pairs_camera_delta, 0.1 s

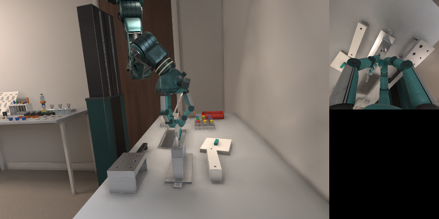R 30 40 565, 7 98 17, -98 4 17, 9, tips 0 -20 152, 7 4 151, -8 5 152. Base. Camera 317, -7 -98 -18

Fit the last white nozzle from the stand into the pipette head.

position x=+1 y=+18 z=+3 grip=-9 thumb thumb_x=+1 thumb_y=+8 thumb_z=-3 index index_x=-8 index_y=-9 index_z=-6 middle middle_x=+8 middle_y=-3 middle_z=-4 | base forward=+0 left=+0 turn_left=+0.0
